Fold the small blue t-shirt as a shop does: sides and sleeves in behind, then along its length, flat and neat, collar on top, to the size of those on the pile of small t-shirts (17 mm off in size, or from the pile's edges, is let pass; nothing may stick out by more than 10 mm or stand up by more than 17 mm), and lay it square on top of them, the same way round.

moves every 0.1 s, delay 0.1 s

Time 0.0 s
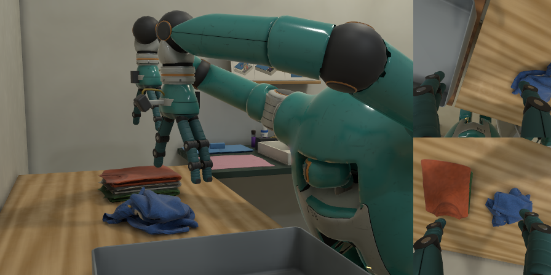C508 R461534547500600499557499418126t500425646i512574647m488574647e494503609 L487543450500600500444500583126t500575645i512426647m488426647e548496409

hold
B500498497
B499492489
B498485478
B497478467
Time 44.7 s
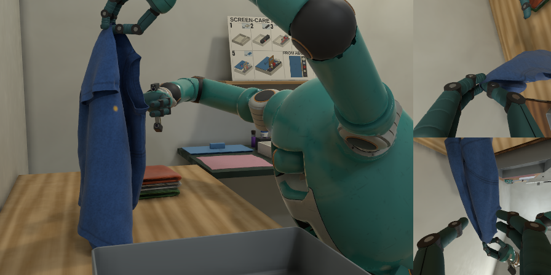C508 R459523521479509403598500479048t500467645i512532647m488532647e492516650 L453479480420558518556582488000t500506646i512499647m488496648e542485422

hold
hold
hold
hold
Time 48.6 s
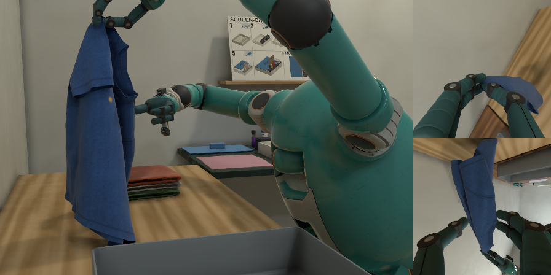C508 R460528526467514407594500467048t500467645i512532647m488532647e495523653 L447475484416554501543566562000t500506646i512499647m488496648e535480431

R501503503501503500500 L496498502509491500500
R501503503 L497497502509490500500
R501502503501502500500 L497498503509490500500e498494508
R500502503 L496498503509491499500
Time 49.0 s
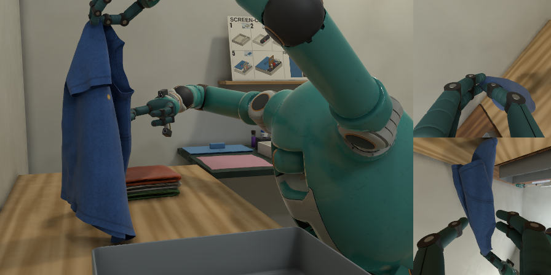C508 R460529527464515408593500464048t500467645i512532647m488532647e495524654 L445474485416554496533556576000t500506646i512499647m488496648e533479435

R500503503501502499500 L496498503510491499500
R500503502501502499500 L496498503509491500500
R501503502501502500500 L496497502509491500500
R501503503501502500500 L496498503509491500500
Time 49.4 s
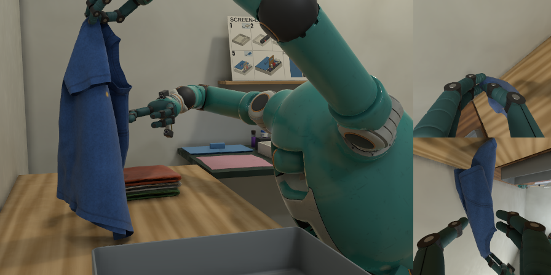C508 R460530528462517409592500461048t500467645i512532647m488532647e496524655 L443473486417556493523545586000t500506646i512499647m488496648e531477438

R501503503500502500500 L496498503509490500500
R501502503500502500500 L497498502508491500500
L498498501505495500500
R500501500 L500499500502498500500
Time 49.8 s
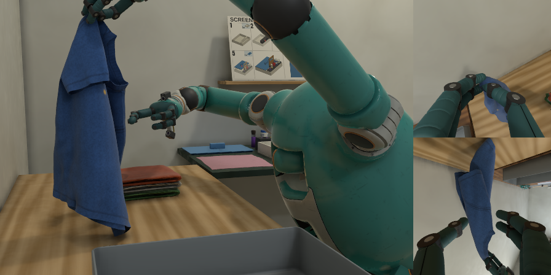C508 R460531529459517410591500459048t500467645i512532647m488532647e497524655 L442473487419557489512535593000t500506646i512499647m488496648e529476442

hold
hold
hold
hold
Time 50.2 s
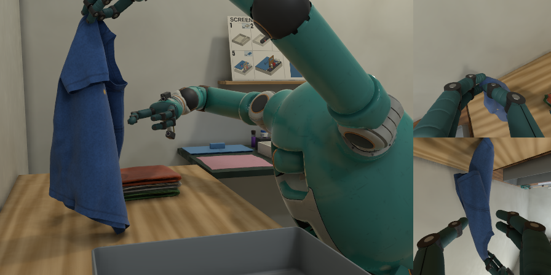C508 R460531529459517410591500459048t500467645i512532647m488532647e497524655 L442473487419557489512535593000t500506646i512499647m488496648e529476442

hold
hold
hold
hold
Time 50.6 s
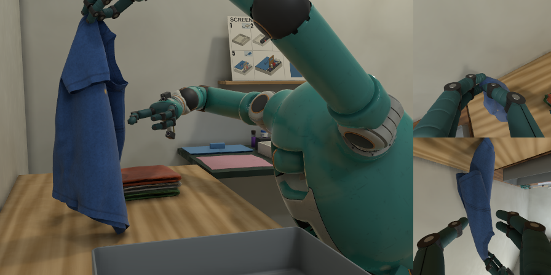C508 R460531529459517410591500459048t500467645i512532647m488532647e497524655 L442473487419557489512535593000t500506646i512499647m488496648e529476442

hold
hold
hold
hold
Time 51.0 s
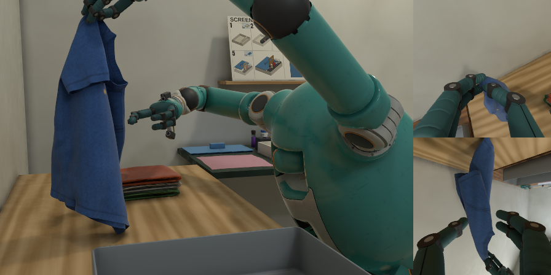C508 R460531529459517410591500459048t500467645i512532647m488532647e497524655 L442473487419557489512535593000t500506646i512499647m488496648e529476442

hold
R498499496500502499500 L498500497500496500500
R496499491501504499500 L496500494500492500500
R495499488501505500500 L495500493501491500500
R495498488500505500500 L494500492500491500500
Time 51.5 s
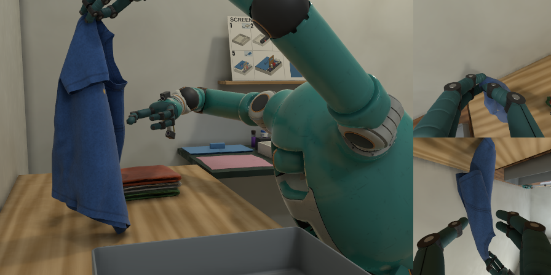C508 R459531526456518412590500456048t500467645i512532647m488532647e492529651 L441473485420557483505535594000t500506646i512499647m488496648e529475444

R495498488500505500500 L494500492500491500500
R495498488500505500500 L495500493500491500500
R495498488500505500500 L496500492500491500500
R495498488501505500500 L496500493500491500500
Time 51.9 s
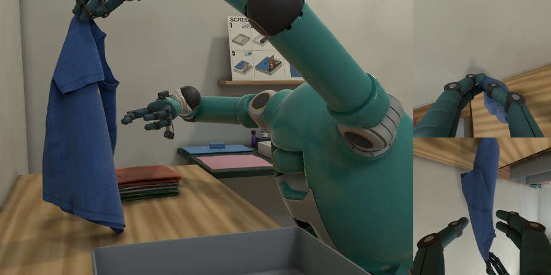C508 R457531521450518415586500449048t500467645i512532647m488532647e484535643 L439473481423557473493534594000t500506646i512499647m488496648e527474448

R495499489501505500500 L495500493500490500500
R496498489500505499500 L495500493500490500500
R495499488500505499500 L495500492500491500500
R495498488500505500500 L495500492500491500500
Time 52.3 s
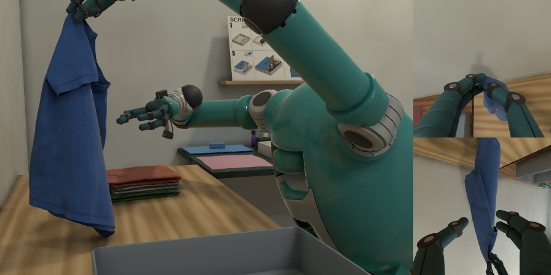C508 R455530516444519419582500443048t500467645i512532647m488532647e478539634 L437473478427558463480534592000t500506646i512499647m488496648e525473453

R495499488500505500500 L495500492500491500500
R495498488500505500500 L495500493500491500500
R496498488501504499500 L495500493500491500500
R496498488501504499500 L495500493499491501500
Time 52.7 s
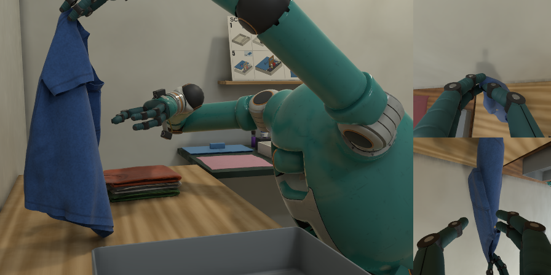C508 R453529511439520423578500438048t500467645i512532647m488532647e473541624 L435473474433558454468534588000t500506646i512499647m488496648e523473458

R495499489500505500500 L495499492500491501500
R495499489500505500500 L495500493500491500500
L497500496500494500500
L499500499
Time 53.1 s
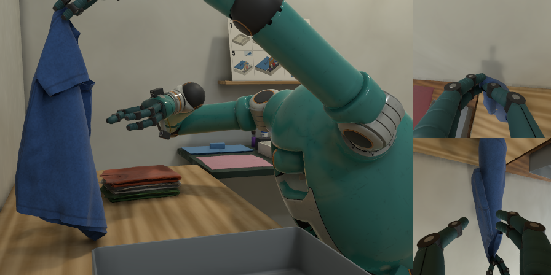C508 R451529506434521428574500433048t500467645i512532647m488532647e470542616 L433473471439558445457534584000t500506646i512499647m488496648e521473464

R500500500
hold
hold
hold
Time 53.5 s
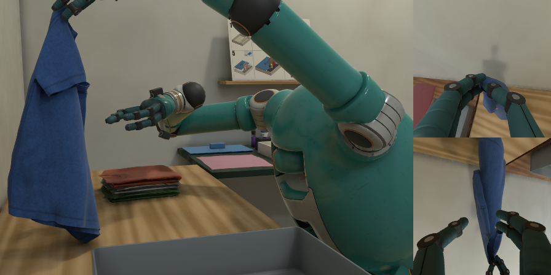C508 R451529506434521428574500433048t500467645i512532647m488532647e470542616 L433473471440557445456534583000t500506646i512499647m488496648e521473464

hold
hold
hold
hold
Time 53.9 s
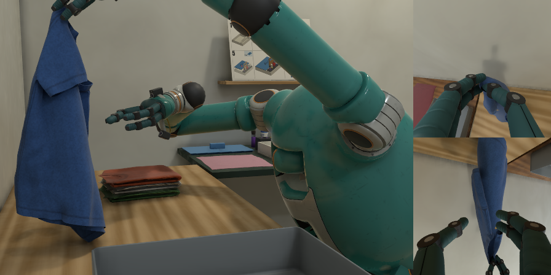C508 R451529506434521428574500433048t500467645i512532647m488532647e470542616 L433473471440557445456534583000t500506646i512499647m488496648e521473464

hold
hold
hold
hold
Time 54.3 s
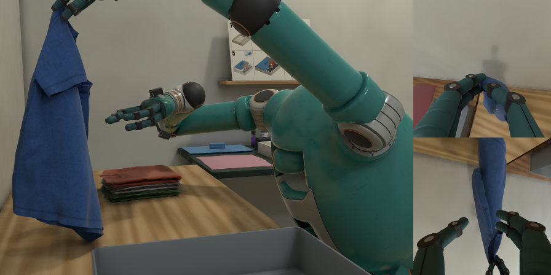C508 R451529506434521428574500433048t500467645i512532647m488532647e470542616 L433473471440558445456534583000t500506646i512499647m488496648e521473464

hold
hold
hold
hold
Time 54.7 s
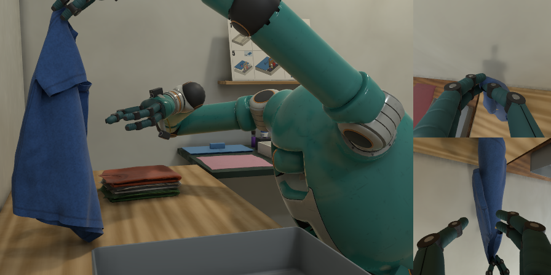C508 R451529506434521428574500433048t500467645i512532647m488532647e470542616 L433473471440558445456534583000t500506646i512499647m488496648e521473464

hold
hold
hold
hold
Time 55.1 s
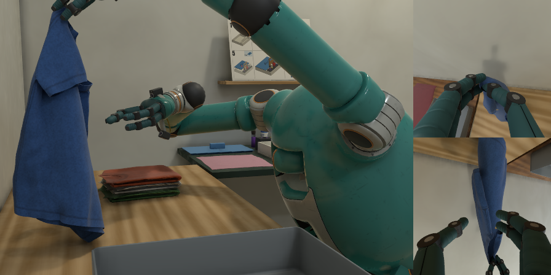C508 R451529506434521428574500433048t500467645i512532647m488532647e470542616 L433473471440558445456534583000t500506646i512499647m488496648e521473464

hold
hold
hold
R493500489500501500500
R486500478499502501500t500506499i500495499m500495499
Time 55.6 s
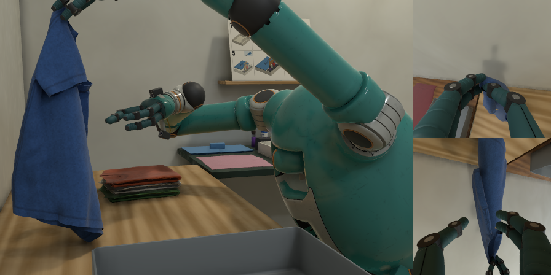C508 R449529505434521428574500432048t500467645i512532647m488532647e470542615 L433473471440557445456534583000t500506646i512499647m488496648e521473464

R484501474499503501500t500503500i500497500m500497500
R485502477499503501500t500508499i500494499m500494499
R486501481499502501500t500500501i500500501m500500501
R487501484498502501500
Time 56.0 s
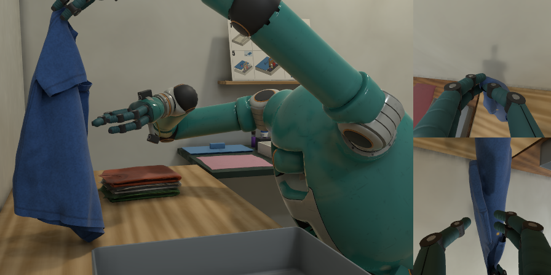C508 R443529495431519430571500430038t500473645i512528646m488528646e467545604 L433473471440558445456534583000t500506646i512499647m488496648e521473464

R489502486i500501500m500501500
R490502488
R490501489
R491501490
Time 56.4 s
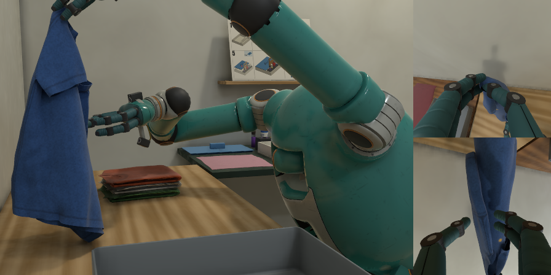C508 R438530489430517431570500429041t500471646i512529646m488529646e467546599 L433473471440557445456534583000t500506646i512499647m488496648e521473464

R491502492
R492502493
R494502494
R495502496
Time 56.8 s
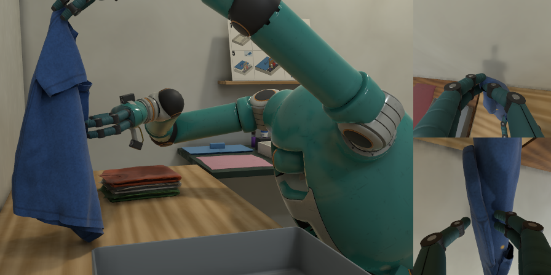C508 R435531486430517431570500429041t500471646i512529646m488529646e467546596 L433473471440557445456534583000t500506646i512499647m488496648e521473464

R497502498
hold
hold
Rt500505499i500497500m500496500
Rt500506499i500496500
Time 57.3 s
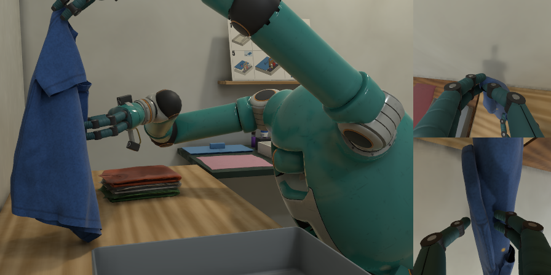C508 R434531485430517431570500429039t500471646i512528646m488528646e467546596 L433473471440557445456534583000t500506646i512499647m488496648e521473464

Ri500496500m500495500
Rt500505500i500496500m500496500
Rt500504500i500496500m500496500
Rt500504500i500496500m500496500
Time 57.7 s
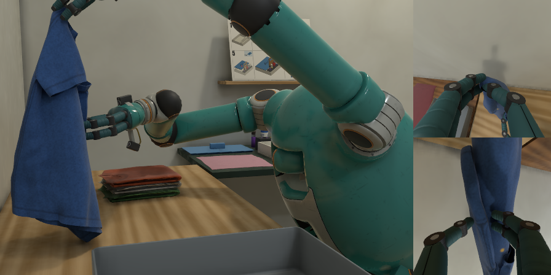C508 R434531485430517431570500429027t500478645i512523646m488522646e467546596 L433473471440558445456534583000t500506646i512499647m488496648e521473464

Rt500504500i500496500m500496500
Rt500504500i500496500m500496500
Rt500504500i500496500m500496500
Rt500504500i500496500m500496500
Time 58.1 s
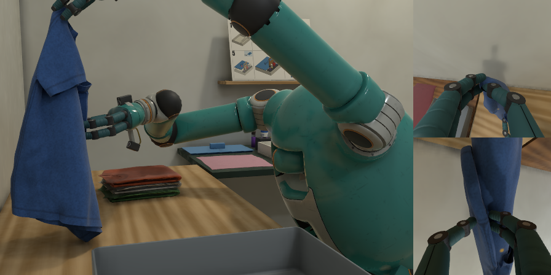C508 R434531485430517431570500429018t500483645i512518646m488518646e467546596 L433473471440558445456534583000t500506646i512499647m488496648e521473464

Rt500504500i500496500m500496500
Rt500504500i500496500m500496500
Rt500504500i500496500m500496500
Rt500504500i500496500m500496500
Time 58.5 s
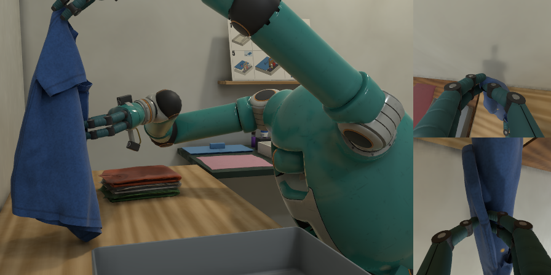C508 R434531485430517431570500429008t500488645i512514646m488513646e467546596 L433473471440558445456534583000t500506646i512499647m488496648e521473464

Rt500504500i500496500m500496500
Rt500504500i500496500m500495500
Rt500504500i500496500m500495500
Rt500504500i500496500m500495500
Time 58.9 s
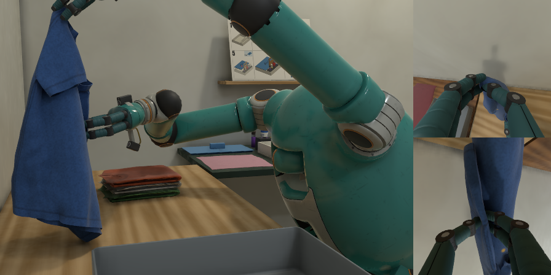C508 R434531485430517431570500429000t500493645i512509646m488508647e467546596 L433473471440558445456534583000t500506646i512499647m488496648e521473464

Rt500504500i500496500m500495500
Rt500505500i500495500m500494500
Rt500506499i500494499m500493499
Rt500502499i500493500
Rt500504498i500497499m500495498
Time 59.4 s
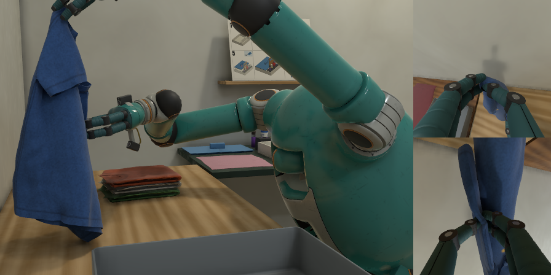C508 R434531485430517431570500429000t500493647i512507648m488507649e467546596 L433473471440558445456534583000t500506646i512499647m488496648e521473464

Rt500517491i500488494m500486493
Rt500529483i500480488m500477487
Rt500536475i500474483m500471482
Ri500475485
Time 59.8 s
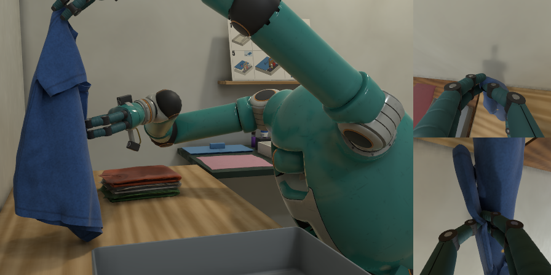C508 R434531485430517431570500429000t500494646i512504647m488505648e467546596 L433473471440558445456534583000t500506646i512499647m488496648e521473464

Rt500534476
hold
hold
hold
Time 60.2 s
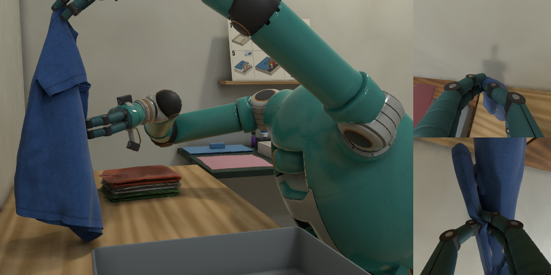C508 R434531485430517431570500429000t500495646i512504646m488505648e467546596 L433473471440557445456534583000t500506646i512499647m488496648e521473464

hold
hold
hold
hold
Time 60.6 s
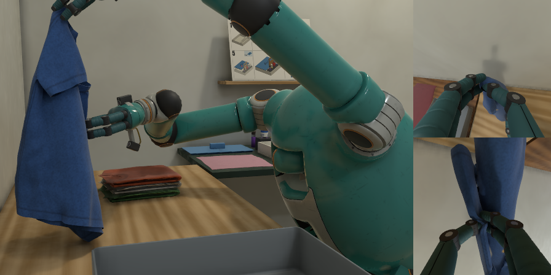C508 R434531485430517431570500429000t500495646i512504646m488505648e467546596 L433473471440557445456534583000t500506646i512499647m488496648e521473464

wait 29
Rt500533477
hold
hold
hold
hold
hold
hold
hold
hold
hold
hold
hold
hold
hold
hold
hold
hold
R497495506504500502500 L501500496498504498500
R494491512508499504500 L502500491495508497500
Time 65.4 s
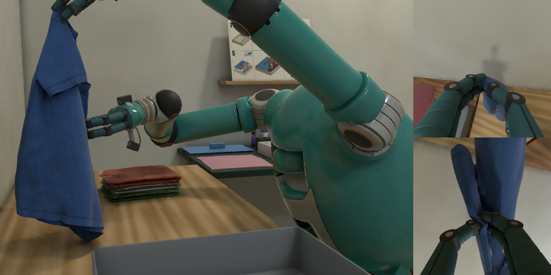C508 R434531485430518431570500429000t500495646i512504646m488505648e467545597 L433473471439557445457535583000t500506646i512499647m488496648e521473463

R493489515510498505500 L503500488494509496500
R493489515510498504500 L503500489495510496500
R493488515510499504500 L502500490495510496500
R493487514510499504500 L503501490494509496500
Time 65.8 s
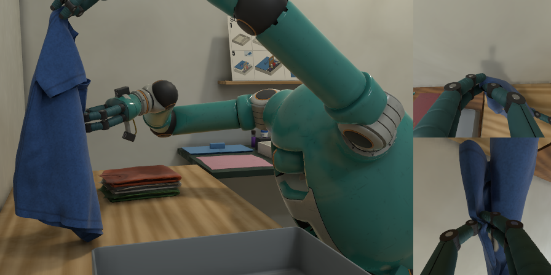C508 R431527492430523432571515431000t500495646i512504646m488505648e466536603 L433473466435557449471543585000t500506646i512499647m488496648e524474454

R493487513510498504500 L503501490494509496500
R494486512510498504500 L502501491495510497500
R494485511510499505500 L502501491495510497500
R494485510510499504500 L502500491494510496500
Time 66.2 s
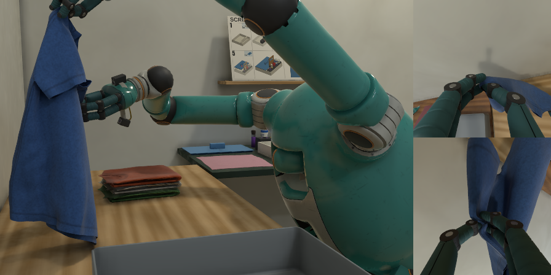C508 R428521498430528434571529436000t500496646i512503646m488505648e466528607 L434473462431556454486552584000t500506646i512499647m488496648e527475447

R495485509510498504500 L502500491494509496500
R495484509510498504500 L502501492495509496500
R495483508510499504500 L502501492495510496500
R496483507510499504500 L502500492494510496500
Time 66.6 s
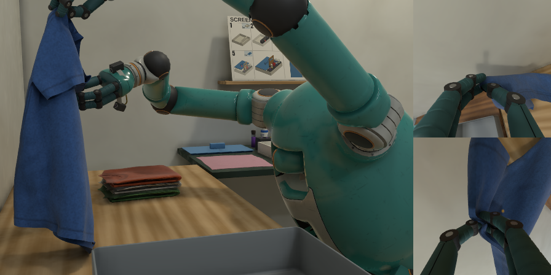C508 R425514502430533437571542443000t500496646i512503646m488505648e467519609 L435474459428557459501559581000t500506646i512499647m488496648e530476442

R496484506510498504500 L502501493494510496500
R496484505510498505500 L502501494495509496500
R497483505511498504500 L502501494494509497500
R497483504512498503500 L502501494493510498500
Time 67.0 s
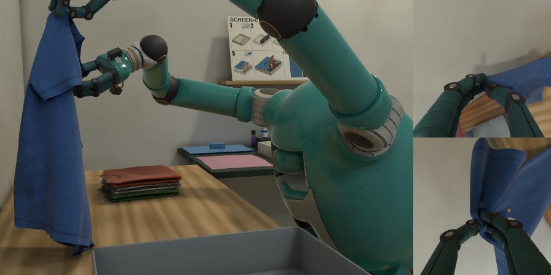C508 R424507504429538441569555452000t500496646i512503646m488505648e468512608 L436474456426558465516565574000t500506646i512499647m488496648e532477437

R497483504512498503500 L502501494493510498500
R498483503512498504500 L502501494494509498500
R498482503512497504500 L502501494494509498500
R498482502512497503500 L502501494493510498500
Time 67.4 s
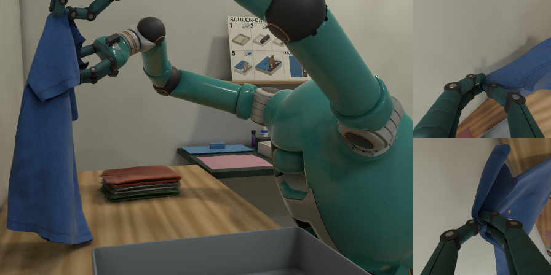C508 R423500506429544446567566465000t500496646i512503646m488505648e469505605 L437475454423557470528571564000t500506646i512499647m488496648e535478433

R498482502512498503500 L502501495493510498500
R498482501512498504500 L501501495494509498500
R498481500512497504500 L501502496494509498500
R498481500512497503500 L502502495493509498500
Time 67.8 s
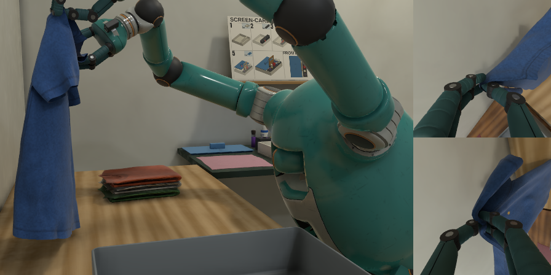C508 R422492507428550451564574480000t500496646i512502646m488505648e471498600 L437475452421556475538576552000t500506646i512499647m488496648e537480429

R498481500512498503500 L502501496493510498500
R499481499511498504500 L501501496493510498500
R499481499511498504500 L501502496493509498500
R499482498512498503500 L501502497493509497500
